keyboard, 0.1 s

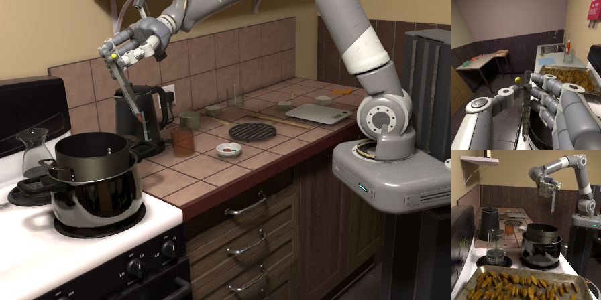R -268 252 1238, -52 28 -81, -80 19 57, 18, tips 0 -23 175, 30 18 178, 0 19 178, -30 19 178. Base. Camera 1575, -2 37 93, 100 5 0

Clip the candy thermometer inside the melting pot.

> a2 f1 s3 k1 q2 j3 x15
